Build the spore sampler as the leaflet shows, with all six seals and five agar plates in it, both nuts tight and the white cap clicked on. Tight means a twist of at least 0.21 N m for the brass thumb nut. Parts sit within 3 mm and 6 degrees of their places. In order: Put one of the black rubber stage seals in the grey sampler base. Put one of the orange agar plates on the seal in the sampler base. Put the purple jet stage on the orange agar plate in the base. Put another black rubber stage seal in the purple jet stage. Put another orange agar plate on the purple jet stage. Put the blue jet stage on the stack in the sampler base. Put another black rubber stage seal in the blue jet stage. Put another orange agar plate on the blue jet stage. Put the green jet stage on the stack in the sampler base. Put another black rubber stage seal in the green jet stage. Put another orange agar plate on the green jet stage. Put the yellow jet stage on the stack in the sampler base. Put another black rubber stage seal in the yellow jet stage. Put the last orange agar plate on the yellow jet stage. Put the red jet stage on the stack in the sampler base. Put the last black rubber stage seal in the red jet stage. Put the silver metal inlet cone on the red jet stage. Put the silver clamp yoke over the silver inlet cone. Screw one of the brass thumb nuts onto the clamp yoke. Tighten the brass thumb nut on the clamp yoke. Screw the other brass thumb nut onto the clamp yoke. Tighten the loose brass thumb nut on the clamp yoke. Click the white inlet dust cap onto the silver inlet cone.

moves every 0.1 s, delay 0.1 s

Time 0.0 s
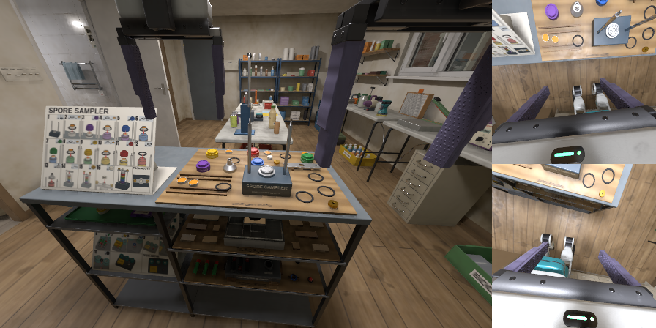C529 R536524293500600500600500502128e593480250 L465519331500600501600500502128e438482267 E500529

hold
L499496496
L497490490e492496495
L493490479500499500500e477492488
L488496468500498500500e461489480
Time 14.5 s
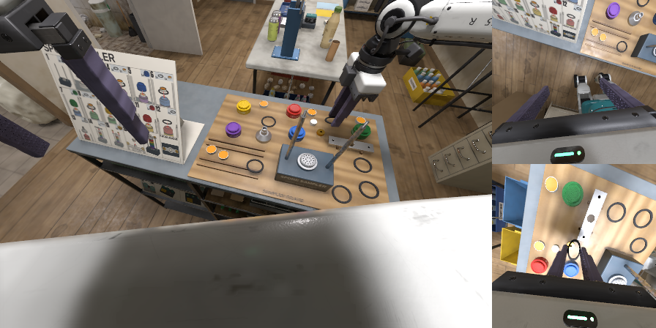C560 R566597345500600501494501400033e611514287 L441547284500600500598500518128e379485243 E494560

R472473465
R470475464
R469477464e495485498
R470483463e494485499
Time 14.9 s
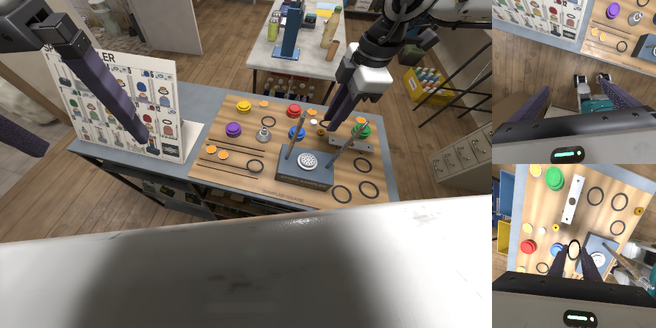C560 R555586332500600501494501400033e612509284 L441547284500600500598500518128e379485243 E494560

R471490462
R477501465499501501500
R484511471
R492516481
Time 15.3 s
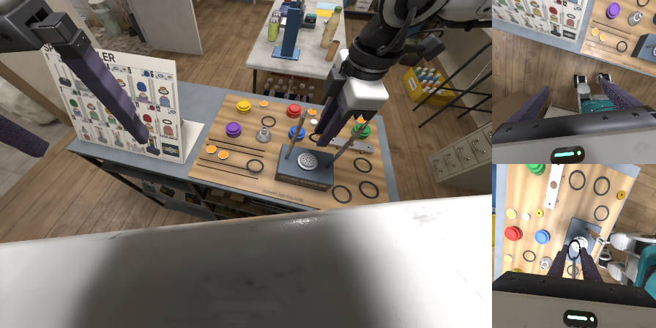C560 R542582314500600501493501400033e610504283 L441547284500600500598500518128e379485243 E494560

R497516492499500500500
R499510498
hold
hold
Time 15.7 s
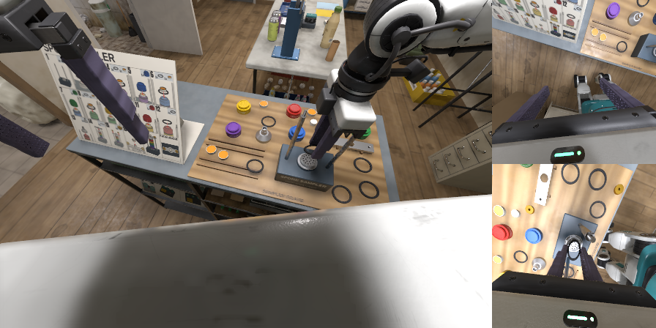C560 R541588310500600500493500400033e610505285 L441547284500600500598500518128e379485243 E494560

hold
hold
R500507500
R500515500
R500520500
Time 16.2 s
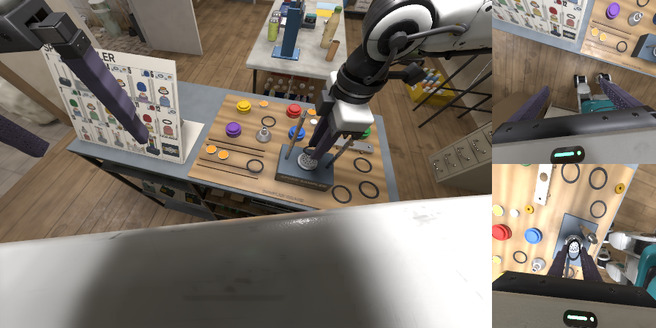C560 R541590310500600500493500400033e610506285 L441547284500600500598500518128e379485243 E494560

R500522500e497505505
R500518500
R500511500500500500529
R500505500
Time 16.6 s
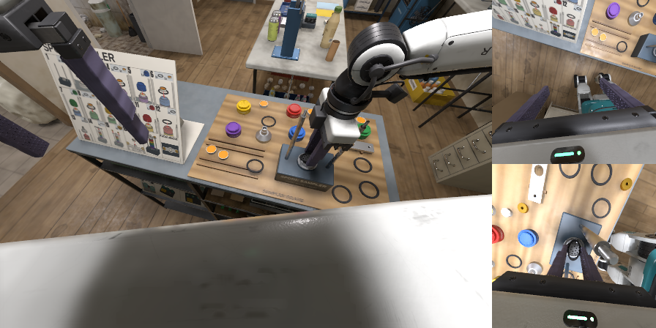C560 R541598310500600500493500400033e609508287 L441547284500600500598500518128e379485243 E494560

hold
hold
hold
hold
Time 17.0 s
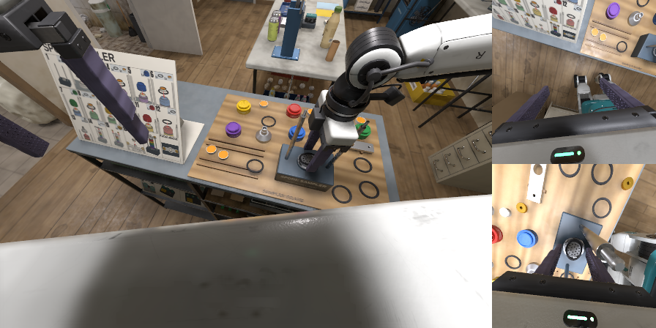C560 R541599310500600500493500400062e608509288 L441547284500600500598500518128e379485243 E494560

hold
R500499500
R500497501500500500489
hold
